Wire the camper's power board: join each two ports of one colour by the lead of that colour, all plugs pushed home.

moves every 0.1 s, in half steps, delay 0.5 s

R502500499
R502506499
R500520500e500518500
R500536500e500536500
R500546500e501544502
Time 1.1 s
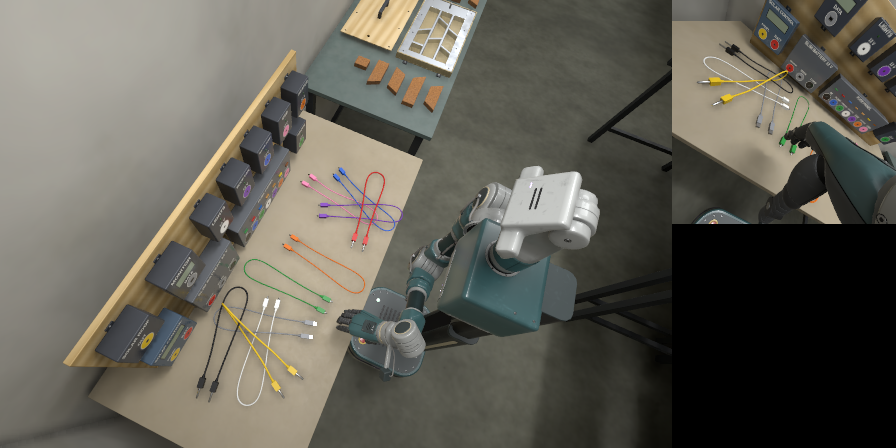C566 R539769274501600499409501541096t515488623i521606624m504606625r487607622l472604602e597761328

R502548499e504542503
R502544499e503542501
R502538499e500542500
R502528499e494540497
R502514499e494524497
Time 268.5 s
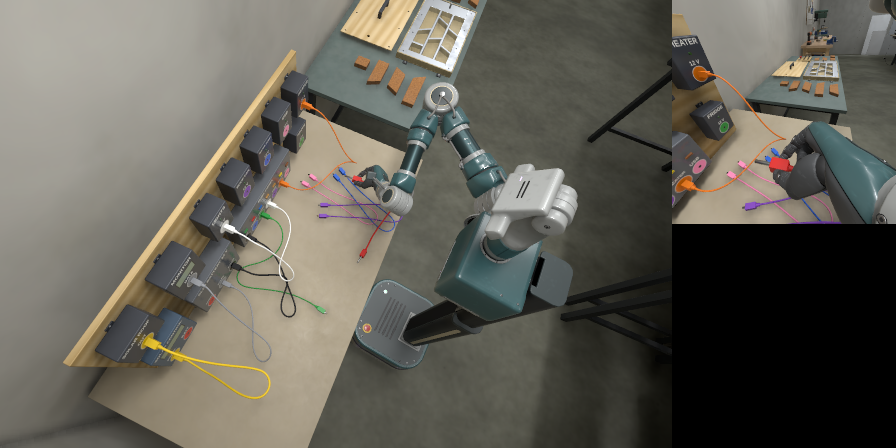C566 R540746396442578525539500592002t515535623i516560625m507545562r490543556l478542551e593688428

B504539523
B505548528
B505556532
B505561535
B505565537
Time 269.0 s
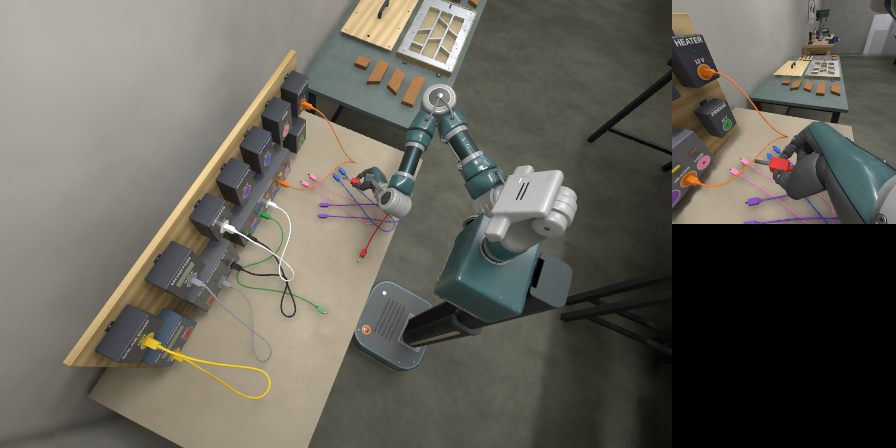C566 R538747393441578523538501593002t515535623i516560625m507545562r490543556l478542551e589688425

B505566538
B505566538
B505563537
B505559535
B505553531
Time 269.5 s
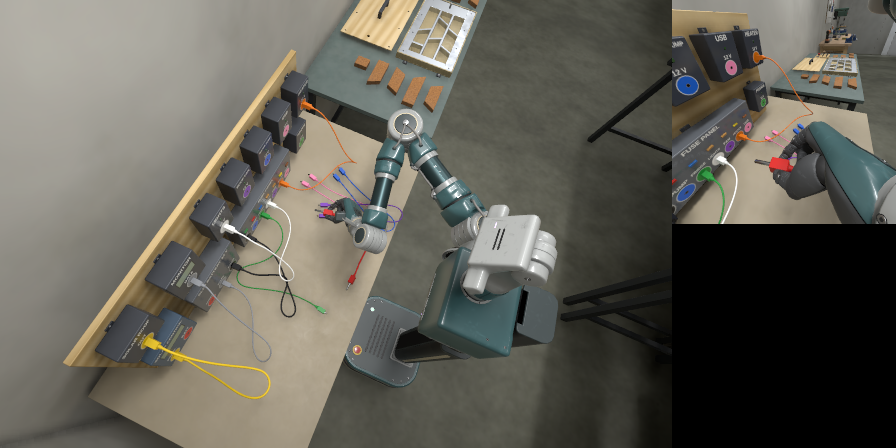C566 R516747365440578518529500596002t515535623i516560625m507545562r490543556l478542551e561688398

B504546527
B503537522
B502527516
B502516509
hold
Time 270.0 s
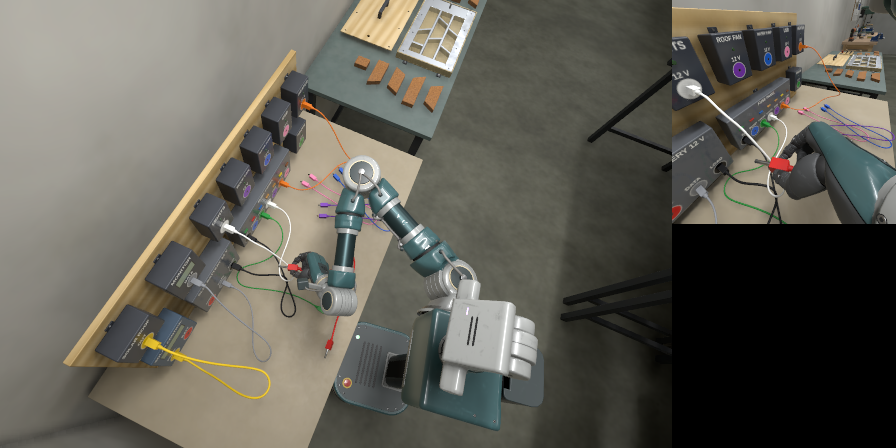C566 R488746315438578509514500599002t515535623i516560625m507545562r490543556l478542551e531688360

hold
hold
hold
hold
R500498494 B500500500
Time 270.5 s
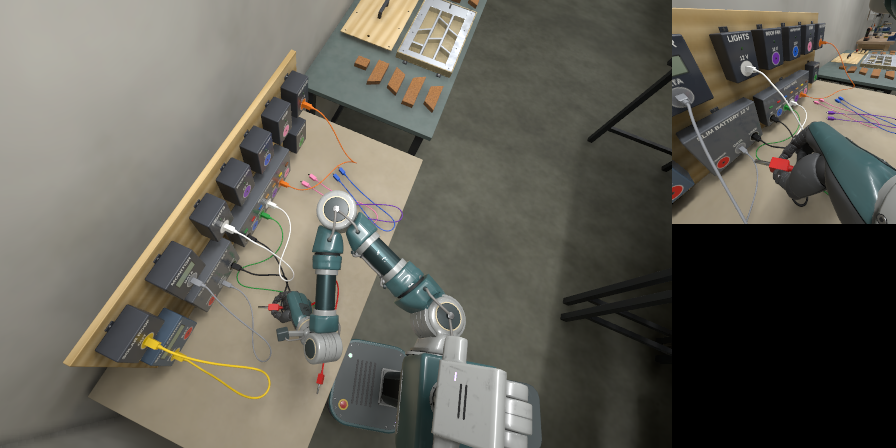C566 R478746289437578504506500600002t515535623i516560625m507545562r490543556l478542551e517688338

hold
hold
hold
hold
R494510500e499490496
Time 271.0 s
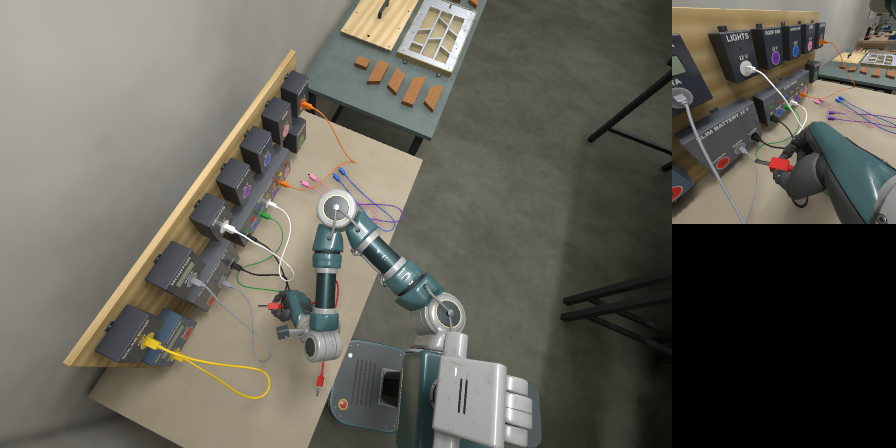C566 R478746291437578504506500600002t515535623i516560625m507545562r490543556l478542551e517688338

R484526508500502500500e500484498
R470546522e499478494
R460566537500500500500e505496505
R449578552500494500500
R446586555
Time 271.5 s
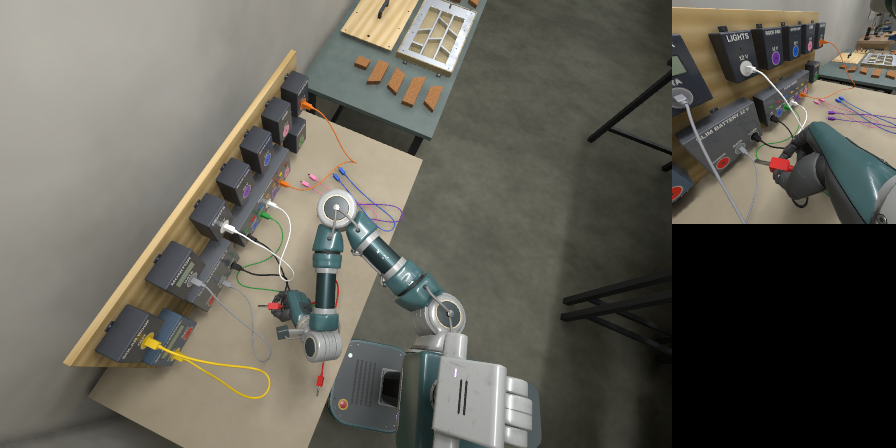C566 R478746290437578504506500600002t515535623i516560625m507545562r490543556l478542551e517688338

R439582519502512500500
R429576472502532500500
R424566443500544500500
R426556442500544500500
R435542465500534500500
